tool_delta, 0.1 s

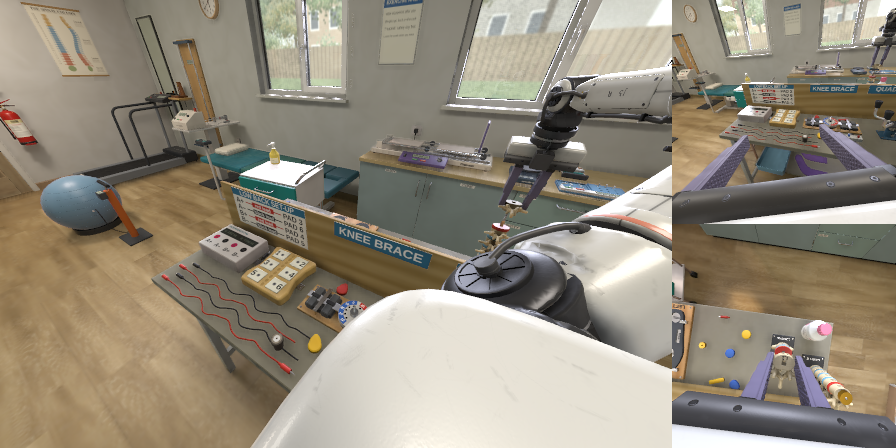R 475 290 528, 9 99 15, 85 0 -53, 38. L -319 275 29, 22 35 91, 98 -6 -21, 128. Base. Head -58 34. Camera 596, 0 56 83, 100 0 0

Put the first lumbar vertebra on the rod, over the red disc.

R505500506500500500494 L500500500 B500500500 E500500
